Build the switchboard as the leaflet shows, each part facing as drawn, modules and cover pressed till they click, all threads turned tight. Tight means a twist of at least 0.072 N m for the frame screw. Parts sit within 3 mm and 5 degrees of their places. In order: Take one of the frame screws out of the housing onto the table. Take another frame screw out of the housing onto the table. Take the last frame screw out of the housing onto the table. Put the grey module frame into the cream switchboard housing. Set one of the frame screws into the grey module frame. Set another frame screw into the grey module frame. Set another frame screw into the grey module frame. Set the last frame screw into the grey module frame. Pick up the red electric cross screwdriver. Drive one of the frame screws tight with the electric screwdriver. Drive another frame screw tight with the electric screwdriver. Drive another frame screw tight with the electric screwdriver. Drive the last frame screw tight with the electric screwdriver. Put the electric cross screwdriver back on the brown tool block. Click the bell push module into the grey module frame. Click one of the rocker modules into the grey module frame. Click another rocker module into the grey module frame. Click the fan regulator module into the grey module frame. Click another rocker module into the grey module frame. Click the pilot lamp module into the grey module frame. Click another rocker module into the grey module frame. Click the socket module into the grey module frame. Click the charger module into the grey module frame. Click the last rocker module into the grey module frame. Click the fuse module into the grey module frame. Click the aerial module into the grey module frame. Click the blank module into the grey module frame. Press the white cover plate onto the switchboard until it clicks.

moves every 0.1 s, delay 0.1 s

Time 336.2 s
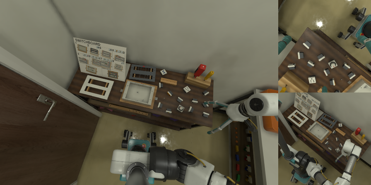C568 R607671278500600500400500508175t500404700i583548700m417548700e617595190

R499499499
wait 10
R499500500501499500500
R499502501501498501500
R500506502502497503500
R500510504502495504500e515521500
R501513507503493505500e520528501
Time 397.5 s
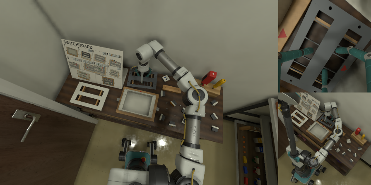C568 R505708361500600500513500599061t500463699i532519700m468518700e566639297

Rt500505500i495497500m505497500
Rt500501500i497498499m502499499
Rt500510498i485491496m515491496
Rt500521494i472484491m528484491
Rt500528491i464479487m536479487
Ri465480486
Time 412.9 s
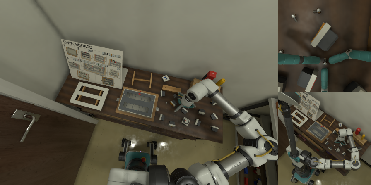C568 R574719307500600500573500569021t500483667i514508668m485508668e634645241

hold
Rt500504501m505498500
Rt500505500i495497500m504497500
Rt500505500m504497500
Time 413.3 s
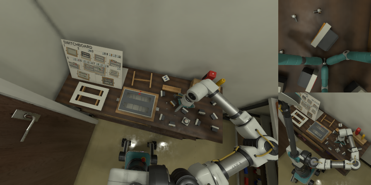C568 R574719307500600500573501569010t500488667i509506668m491506668e634645241

Rt500505500i495497500m504497500
Rt500500499i498499499m502499499
Rt500502498i496498496m505498496
Rt500503498i495497496m505497496
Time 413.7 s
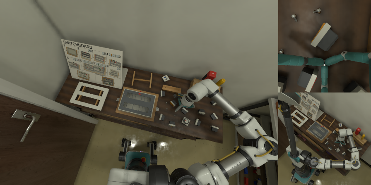C568 R574719307500600500573500569004t500491667i507504668m492504668e634645241

Ri496498497
hold
hold
R499494500
R498488500
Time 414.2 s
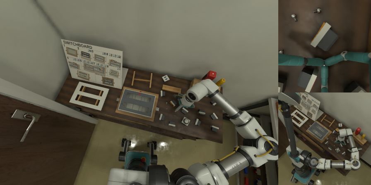C568 R574719307500600500573500569003t500492667i506503667m493504667e634645241

R496480500501502500500e500492499
R492473499501505500500
R482467500500510500500
R469464501500516500500
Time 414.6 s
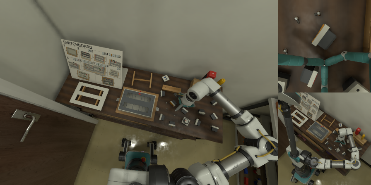C568 R573714308500600500574500567003t500492667i506503667m493504667e633643242

R450465504499521500500
R435469504500524500500e472481546
R424476505500525499500e464480554
R419484505500525499500e458483556
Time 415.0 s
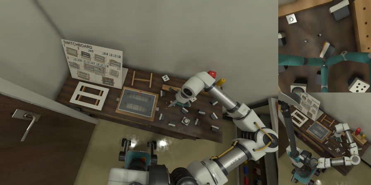C568 R559703309499600500587500550003t500492667i506503667m493504667e627638252

R419493504500527500500e454487554
R424501504500527501500e453490548
R441510502500525501500i496499499e462497536
R461515501500520501500
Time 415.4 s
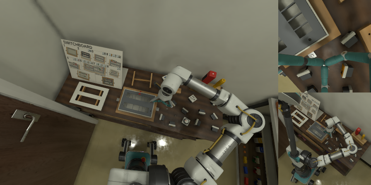C568 R533700310501600500598499521003t500492667i506503667m493504667e612632271

R480513500500513501500
hold
hold
R499499499501500500500
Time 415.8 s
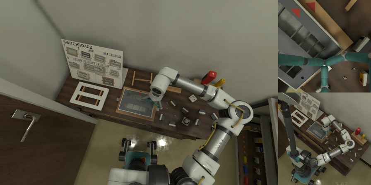C568 R523704310500600499600500503003t500492667i506504667m493504667e605632277

hold
hold
R499501499500503500500
R499502500500506500500
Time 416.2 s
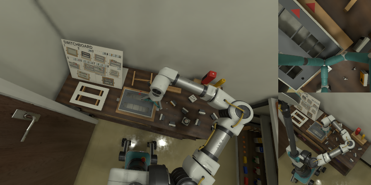C568 R523704311500600500600500503003t500492667i506504667m493504667e605632277

R499503500
R499502500t500502499i497499499m504498498
Rt500501499i499500499m501499499
R499500499t500499500i501500500m499500500
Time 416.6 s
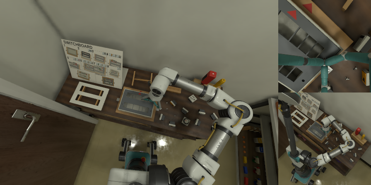C568 R523705311500600500600500497003t500492667i506504668m493504667e605633277

Rt500498500i501501500m499501500
Rt500498500i502501500m498501500
Rt500497500i502501500m498501500
Rt500495500i506503500m495503500
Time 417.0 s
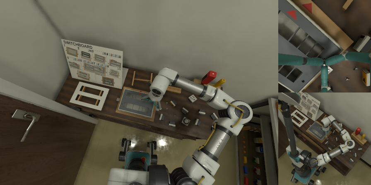C568 R523706311500600500600500497007t500490667i508505668m491505668e605633277

Rt500494501i506504500m495503500
Ri505503500
hold
Rt500499500m499501500
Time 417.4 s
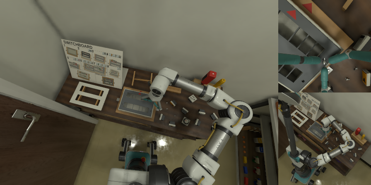C568 R523706311500600500600500497020t500484667i514508668m486508668e605633277

hold
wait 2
R497498501
R495496503
R493495506
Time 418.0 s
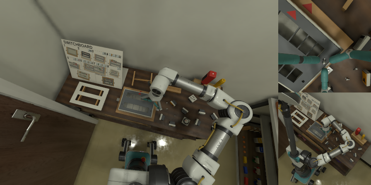C568 R523706311500600500600500497022t500483668i515509668m485509668e605633277

R493495506
R495497506501501499500
R497499505
hold
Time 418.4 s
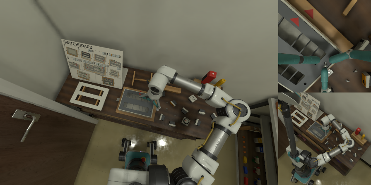C568 R521705313500600500600500497022t500483668i515509668m485509668e603632279

R498499501500500500500
R498499501
R498498502
R498498502
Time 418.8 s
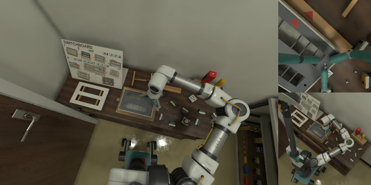C568 R521705314500600500600500497023t500483668i515509668m484509668e602632280

R498498503m502499500
R498498503
R498498503m502499500
R498498502m502500500
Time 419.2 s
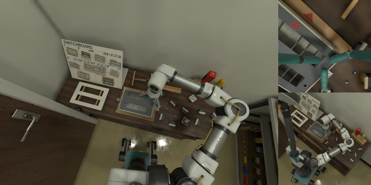C568 R521704315500600500600500496022t500483668i515509668m485508667e602632280

R498496501
R499490499
R499483497m499500500
R500479495
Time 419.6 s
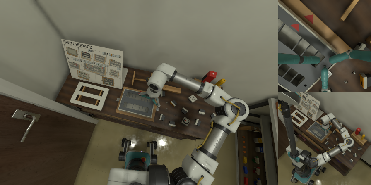C568 R520702316500600500600500497021t500483668i515509668m486508667e601632280

R500479495
R500485496
hold
hold
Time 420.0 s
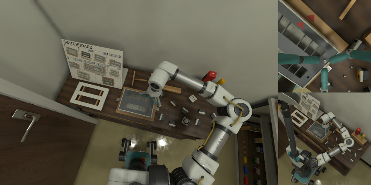C568 R521697315500600500600500497022t500483668i515509668m485508667e602629279

hold
hold
R500490498500502500500
R502482497500507500500
R509481494500524500500e509490490
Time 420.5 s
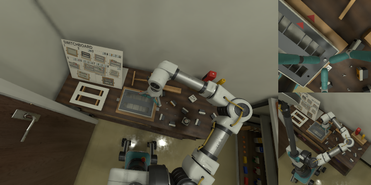C568 R521695314500600500600500495022t500483668i515509668m485508667e602628279

R517487490500541500500e517492484
R524498486500554500500e523495479
R529505484500559500500e527500476
R531512482500560500500e528503474
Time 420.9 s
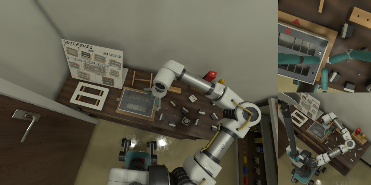C568 R527692311500600500587500451022t500483668i515509668m485508667e606625275

R532515482500561500500e530507472
R532518482500561500500e528508472
R532520482500562500500e528511471
R530524484500561500500e525510472
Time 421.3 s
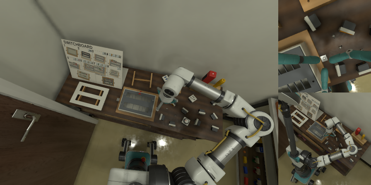C568 R538697306500600500534500406022t500483668i515509668m485508667e616626266

R526527485500559500500
R519527488499548500500
R512525492499534500500
R505517496500518500500
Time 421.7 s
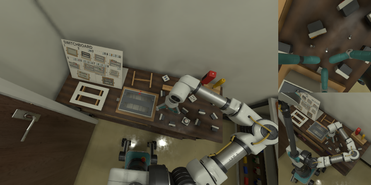C568 R546706302500600500471500404022t500483668i515509668m485508667e623630258

R501508498
hold
hold
hold
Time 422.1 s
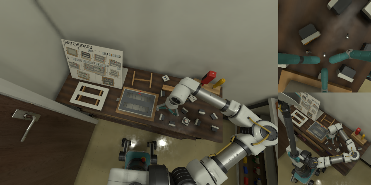C568 R547710301500600501461500408022t500483668i515509668m485508667e624632256

R499508500499503499500
R500517500499505499500
R500524500499506500500
R500524500500505500500
R500517500
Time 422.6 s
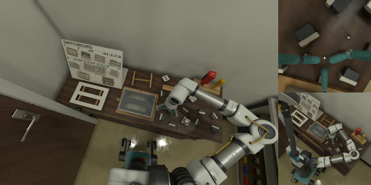C568 R548714301500600499457500410022t500483668i515509668m485508667e624634257

R499511499
hold
hold
hold
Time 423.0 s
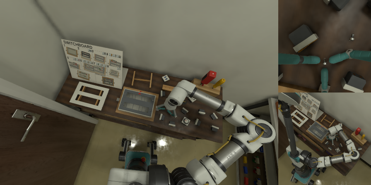C568 R548719301500600500454500411022t500483667i515509668m485508667e624636258

Rt500505500i495497499m504498500
hold
Rt500505500i496497500m504498500
Rt500504500i496498500m504498500
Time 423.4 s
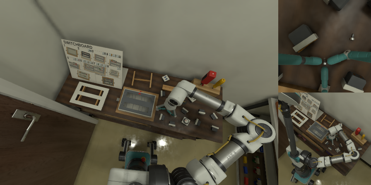C568 R548720301500600500454500411014t500487667i511507667m488507667e624636258

Rt500504500i496498500m504498500
Rt500504500i496498500m504498500
Rt500504500i496497500m504497500
Rt500501500i498499499m502499499
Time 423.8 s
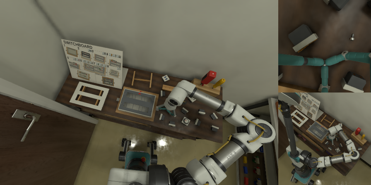C568 R548720301500600500454500411004t500492667i507504668m492505668e624636258

Rt500502498i496498497m504497497
Ri496498496m505497496
Ri496498497
Rm504498497
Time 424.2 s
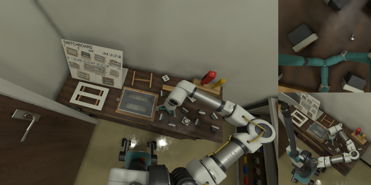C568 R548720301500600500454500411003t500492666i506503667m493504667e624636258

hold
R499499500
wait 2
R499494499
R499488499
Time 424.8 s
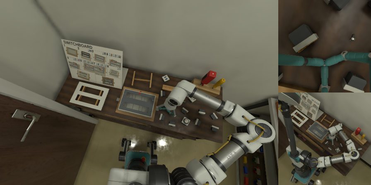C568 R548720301500600500454500411003t500492666i506503667m493504667e624636258

R498480499500498500500e500490497
R495474498500496500500e498488499
R487467496500492500500
R476462493500488500500
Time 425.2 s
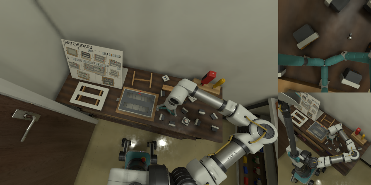C568 R547715301500600500456500410003t500492666i506503667m493504667e624633257

R458462490500483500500
R443466486500479500500
R432479484500476500500e457480541
R432492483500475500500e455486541
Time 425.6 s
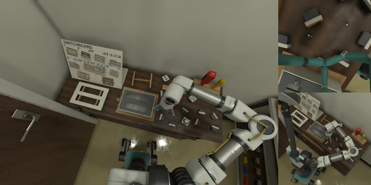C568 R536702298500600500472500404003t500492666i506503667m493504667e617627264

R447506486500478500500i497499499
R465514490500483500500
R484513495500490501500
R493507497500495501500
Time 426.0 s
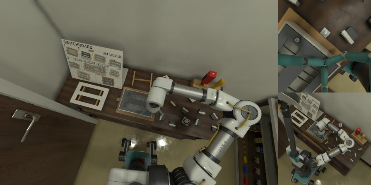C568 R518702294501600500498500400003t500492666i507504667m493504667e604623276

hold
hold
hold
R500501500500503500500
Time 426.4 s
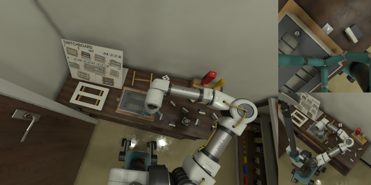C568 R516704293500600500503500400003t500492666i507504667m493504667e603624277

R500502500500506500500
R500503500500506500500
R500502499i497500499
Rt500501500i499500500m501499499
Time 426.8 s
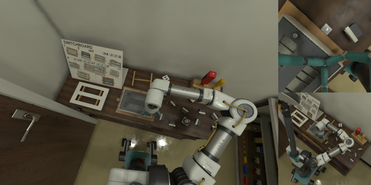C568 R516705293500600500497500400003t500492666i507504667m493504667e603625277

Rt500499500i501500500m499500500
Rt500498500i501500500m499501500
Rt500498500i502501500m498501500
Rt500497500i502502500m498501500
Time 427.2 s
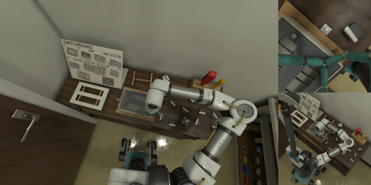C568 R516706293500600500497500400006t500491667i508504667m491505667e603625277

Rt500494500i506504500m495503500
Rt500494500i506504500m495503500
Rt500496501
Rt500498501i502501500
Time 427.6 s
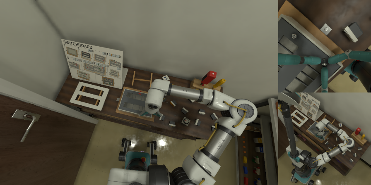C568 R516706293500600500497500400019t500484667i514508667m486508667e603625277

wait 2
R500499500
R502499501
R504499503
R505499503
R503498502
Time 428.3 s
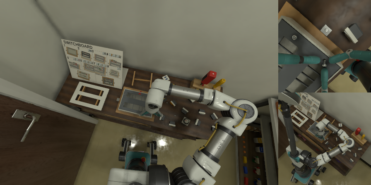C568 R517706294500600500497500400021t500483668i515509667m485508667e604625277

R502497500
R501495500
R502495501
R503496502
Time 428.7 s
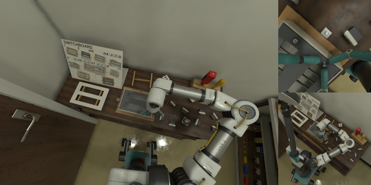C568 R518705294500600500497500400021t500483668i515509667m485508667e605625276

R503499501
hold
R501500500
R501499500
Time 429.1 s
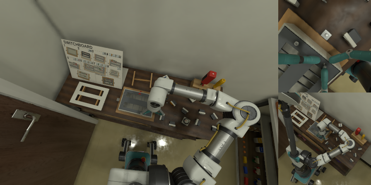C568 R519705295500600500497500400021t500483668i515509667m485508667e606625275

R501498501
R502498501
R502497501
hold
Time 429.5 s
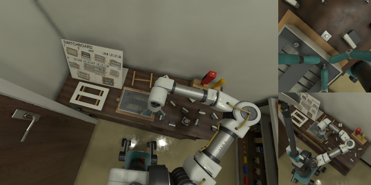C568 R520704295500600500497500400022t500483668i515509667m485509667e606626275

R502497501
hold
R501495500
R499490499
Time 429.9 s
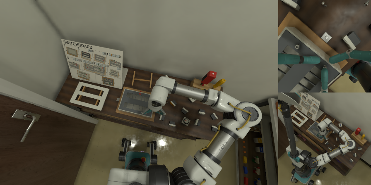C568 R521704296500600500497500400022t500483668i515509667m485509667e607626274

R497483498
R495480497
R495480497
R496485498
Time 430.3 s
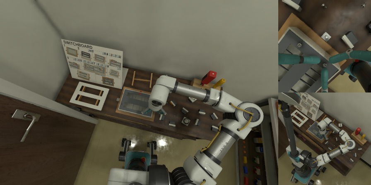C568 R521701296500600500497500400022t500483668i515509667m485509667e606624274

hold
hold
hold
R500490498500501500500
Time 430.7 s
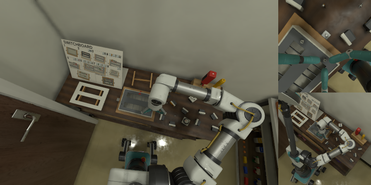C568 R520696295500600500497500400022t500483668i515509667m485509667e606622274

R504483498500504500500
R516482496500510500500e516492482
R531489494500518500500e526498473
R547500491500524500500
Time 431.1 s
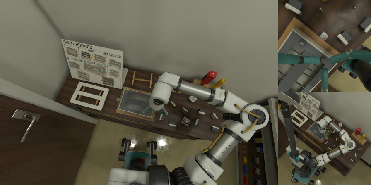C568 R523692295500600500490500400022t500483668i515509667m485509667e608620272

R558510489500527500500
R564518488500529499500
R565524488500529499500
R561529489500529499500e538526445
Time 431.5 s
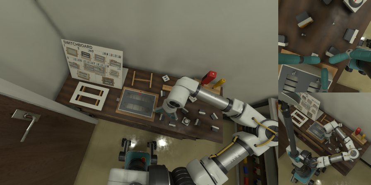C568 R543695292499600500459500409022t500483668i515509667m485509667e622624257

R553532490500527499500
R538531492500521499500
R522526495500514499500
R510517498
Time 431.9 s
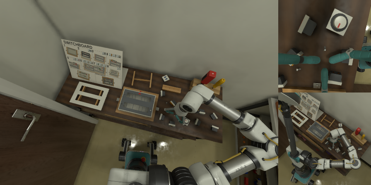C568 R559706289499600500435500424022t500483668i515509667m485509667e632633241

R503508499500503499500
hold
hold
hold
R498508499
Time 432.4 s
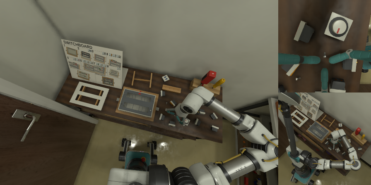C568 R561710289500600500431500427022t500483668i515509667m485509667e634635239

R498517499500499500500
R498523499
R498522499
R498517499
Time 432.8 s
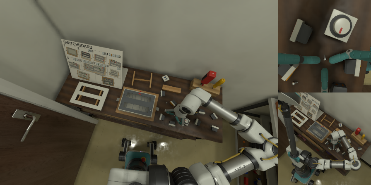C568 R561715289500600500432500427022t500483668i515509667m485509667e634637239

R498511499
hold
hold
hold
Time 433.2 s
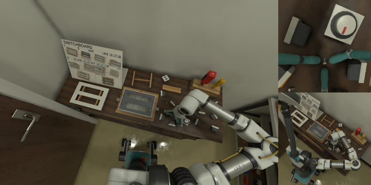C568 R561719289500600500432500427022t500483667i515509667m485509667e634639240

Rt500505500i496497500m504498500
hold
Rt500505500i496498500m504498500
Rt500505500i496498500m504498500
Rt500505500i496498500m504497500
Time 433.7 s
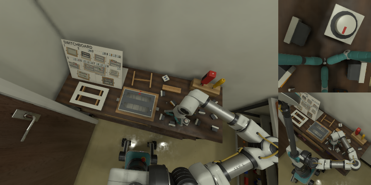C568 R561719289500600500432500427012t500488667i511506667m489507667e634639240

Rt500505500i496498500m504497500
Rt500505500i496498500m504497500
Rt500501499i498499498m502499498
Rt500503497i495497496m505497496
